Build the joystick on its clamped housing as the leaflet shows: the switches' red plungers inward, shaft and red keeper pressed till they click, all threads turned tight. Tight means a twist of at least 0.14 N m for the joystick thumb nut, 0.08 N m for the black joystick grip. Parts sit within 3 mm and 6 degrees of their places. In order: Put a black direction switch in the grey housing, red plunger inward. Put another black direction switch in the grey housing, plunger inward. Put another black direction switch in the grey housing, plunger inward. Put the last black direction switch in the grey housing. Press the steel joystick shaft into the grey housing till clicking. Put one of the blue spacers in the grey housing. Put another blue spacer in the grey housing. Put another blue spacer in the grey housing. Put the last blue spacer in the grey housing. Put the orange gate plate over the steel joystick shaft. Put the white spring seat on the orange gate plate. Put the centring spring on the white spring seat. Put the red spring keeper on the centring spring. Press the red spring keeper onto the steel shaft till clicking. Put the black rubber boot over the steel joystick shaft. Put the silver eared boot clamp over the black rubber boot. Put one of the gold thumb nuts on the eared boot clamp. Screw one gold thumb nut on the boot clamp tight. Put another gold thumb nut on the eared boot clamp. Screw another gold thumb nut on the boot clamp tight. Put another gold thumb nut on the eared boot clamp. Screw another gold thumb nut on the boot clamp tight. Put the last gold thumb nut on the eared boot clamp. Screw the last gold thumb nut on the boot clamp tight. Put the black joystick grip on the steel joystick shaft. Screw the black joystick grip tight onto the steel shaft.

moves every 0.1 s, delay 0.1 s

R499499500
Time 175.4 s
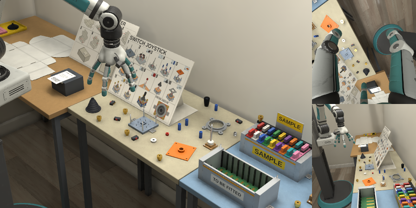C531 R460727671500600500420500560158t500410647i585472647m553573647r447573647l415472647e369620685

B500498500
B500493500
B500485500
B501477500
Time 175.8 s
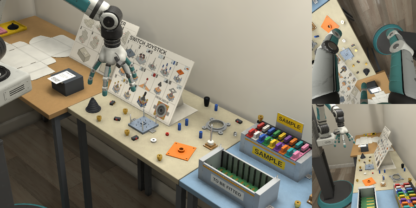C531 R462726670500600500420500560158t500410647i585472647m553573647r447573647l415472647e372620684

B501470500
B501464500
B501458500
B501453500
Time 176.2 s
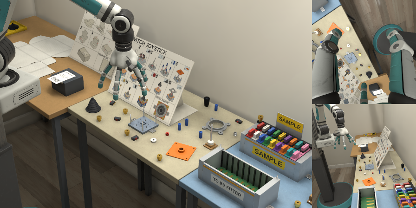C531 R475727661500600500420500560158t500410647i585472647m553573647r447573647l415472647e384620675

B501448500
B501444500
B501440500
B501438499
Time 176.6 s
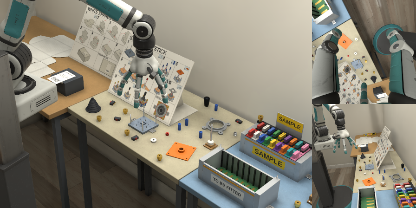C531 R495727646500600500420500560158t500410647i585472647m553573647r447573647l415472647e404620661

B501436499
B502435500
B502435500
B501436500
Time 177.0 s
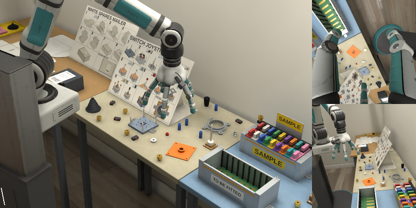C531 R518727629500600500420500560158t500410647i585472647m553573647r447573647l415472647e428620644

B501438500
B501440500
B501443500
B501447500
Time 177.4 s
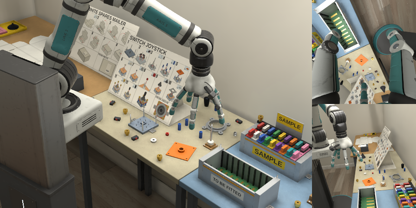C531 R540727614500600500420500560158t500410647i585472647m553573647r447573647l415472647e449620628

B502452500
B502458500
B501464500
B500470500
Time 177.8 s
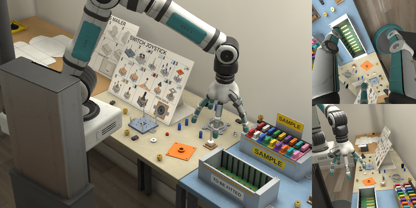C531 R556727603500600500420500560158t500410647i585472647m553573647r447573647l415472647e465620617

B500477500
B500484500
B500491500
hold
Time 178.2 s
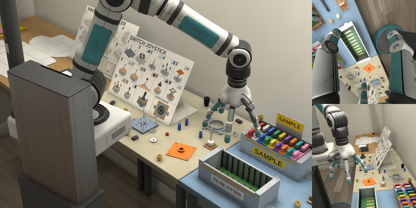C531 R562727598500600500420500560158t500410647i585472647m553573647r447573647l415472647e471620613

hold
hold
hold
hold
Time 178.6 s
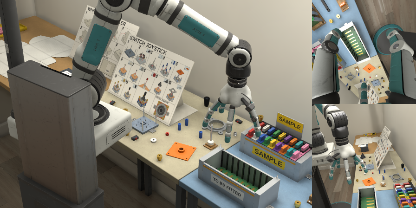C531 R562727598500600500420500560158t500410647i585472647m553573647r447573647l415472647e471620613

Rt500503499i496501500m498497500r502497500l504501500
Rt500521506i479507506m487482506r513482506l521507506
Rt500536508i479507506m487482506r513482506l521507506
Rt500536505i479507504m487482504r513482504l521507504
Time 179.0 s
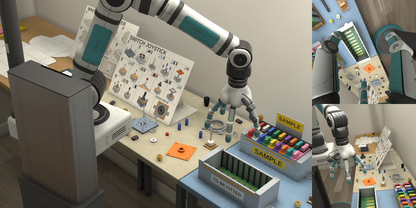C531 R562727598500600500420500560131t500429652i571477651m544560651r456560651l429477651e471620613

Rt500533501i478507502m487481502r513481502l522507502
Rt500522498i478507500m487481500r513481500l522507500
Rt500517496i479507499m487482499r513482499l521507499
Rt500513495i479507497m487482497r513482497l521507497
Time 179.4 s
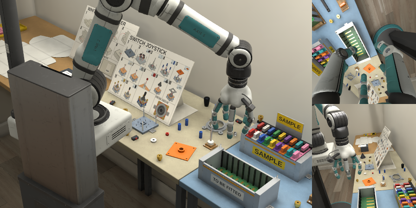C531 R562727598500600500420500560072t500464652i546485652m529539652r471539652l454485652e471620613

Rt500510495i482506496m487483496r512484496l518506496
Ri486505496m487483494r509488496l514505496
Ri491503496m488484492r506493496l509503496
Rm488484492
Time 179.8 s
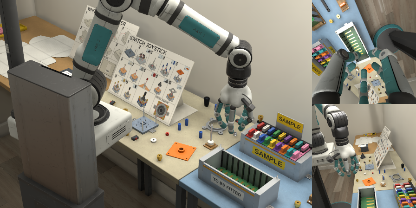C531 R562727598500600500420500560036t500474647i527491648m514519646r483523648l473491648e471620613

Rm489485490
Rm489486489
R498499500m490486487
Rm491487486
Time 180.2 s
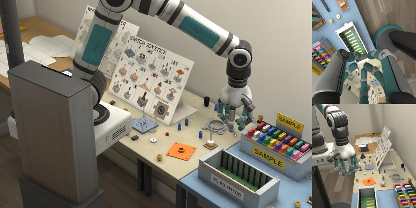C531 R562727598500600500420500560020t500474647i525492646m500501634r485522646l475492646e471620613

Rm492488485
R499499500m492489484
Rm493491484
Rm494492483
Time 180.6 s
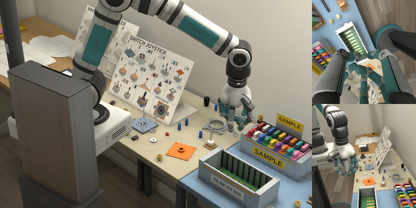C531 R562727598500600500420500560029t500474647i525492646m491487615r485522646l475492646e471620613

R500500504500499500500m496495486
R502503511500498499500m498497489
R504509523501495498500m499499491
R507515537502492498500m500500492
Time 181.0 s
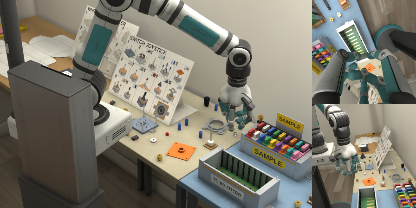C531 R563728604501600501417501556033t500474647i525492646m487482600r485522646l475492646e472620614

R510520547503488497500m501501493
R511524552503486495500
R511526553503485495500
R511526552503484495500
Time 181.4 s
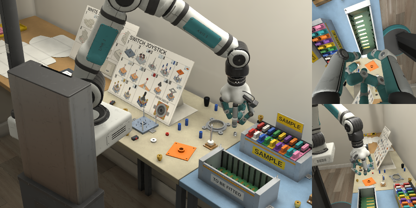C531 R568739626506600505408504539033t500474647i525492646m488483593r485522646l475492646e478623619

R511527552503485494500
R511527553502486494500
R512526553502488495500
R512526553502490496500
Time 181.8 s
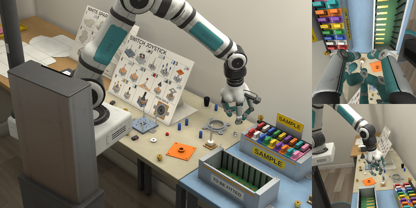C531 R574751649511599509402510519033t500474647i525492646m488483593r485522646l475492646e487628627

R512527553502491496500
R512527553501493496500
R513526553501494497500
R513526553501495497500
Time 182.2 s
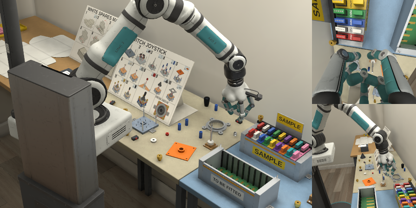C531 R580763673514598512401514507033t500474647i525492646m488483593r485522646l475492646e496637638

R513526553501496497500
R513525552501496498500
R513525551501497498500
R512525550501498498500
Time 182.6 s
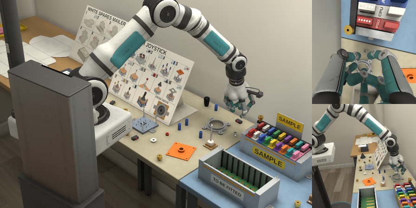C531 R586775696516598513401516502033t500474647i525492646m488483593r485522646l475492646e504651651

R512525548501497498500
R512524546
R510525541501498499500
R508528536501497498500
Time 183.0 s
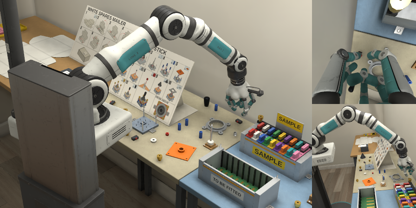C531 R591787717517598514402518498033t500474647i525492646m488483593r485522646l475492646e510668662

R506526525
R503521512
R501513502
hold
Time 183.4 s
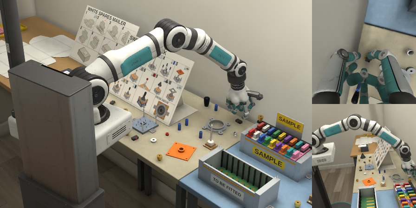C531 R593797724518597514402519496033t500474647i525492646m488483593r485522646l475492646e511679666

R499500499
hold
hold
R499504497
R498509496
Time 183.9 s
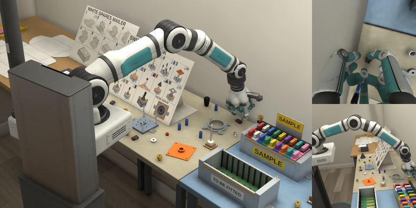C531 R593797724518597515402519496033t500474647i525492646m488483593r485522646l475492646e512679666

R499512497
R501511500
R501506500
hold
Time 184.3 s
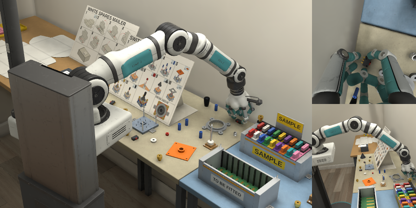C531 R593802723518597515402519496033t500474647i525492646m488483593r485522646l475492646e513683666

hold
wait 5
R500499499
hold
hold
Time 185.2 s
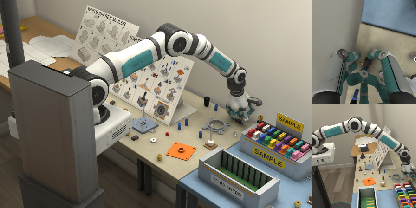C531 R593802723518597515402519496033t500474647i525492646m488483593r485522646l475492646e513683666

hold
Ri494502500r503495500
hold
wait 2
Ri497501500r502497500
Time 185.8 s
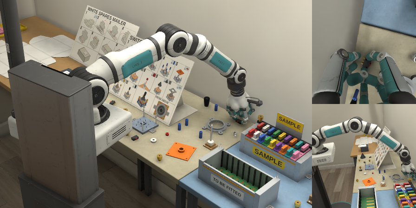C531 R593802723518597515402519496030t500474647i521493647m488483593r487518647l475492646e513683666

Ri496501499r504496499
Ri495502499r505495499
Ri495503498r506495498
Ri494504497r506496497
Ri494505496r506496496
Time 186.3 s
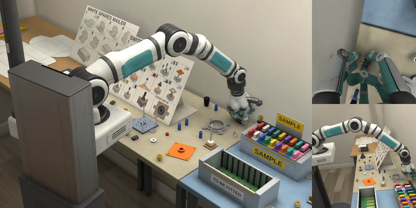C531 R593802723518597515402519496028t500474647i520493648m488483593r488516648l475492646e513683666

hold
hold
R498491499
R495483498500502500500
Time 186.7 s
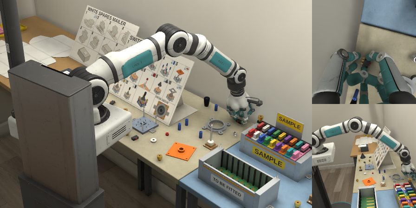C531 R593802723518597515402519496029t500474647i520493647m488483593r488517647l475492646e513683666

R483476496500508501500
R470473493500515502500
R460474491499522503500
R454480489499526503500
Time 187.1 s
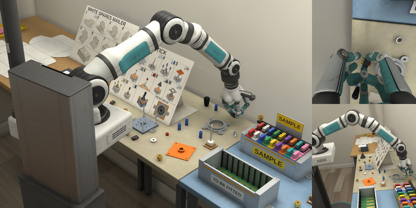C531 R581791720519598511403517518029t500474647i520493647m488483593r488517647l475492646e506666666

R452485488499527503500
R452487488499528503500
R451489488498528502500
R450490488498528501500
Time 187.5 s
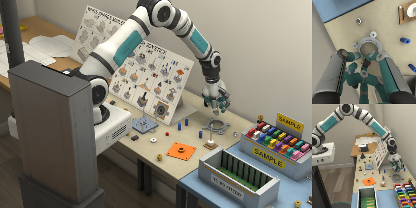C531 R560785715518598502418514556029t500474647i520493647m488483593r488517647l475492646e495651666

R450490489499527501500
R449491490499526500500
R448492491499524500500
R448492492499522500500
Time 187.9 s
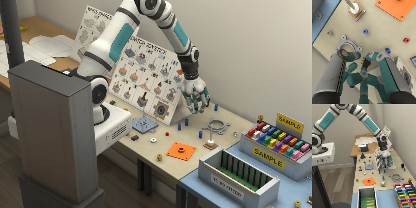C531 R538781711518598493446516583029t500474647i520493647m488483593r488517647l475492646e483642665

R447492494499520499500
R447492496499518499500
R447493498499516499500
R448495499499513499500
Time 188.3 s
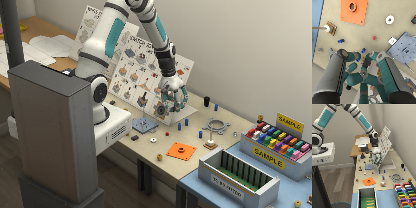C531 R514778710518598487471518594029t500474647i520493647m488483593r488517647l475492646e471635665

R450498499499512500500
R455501500500511500500
R467510500500508500500
R480518500500505500500
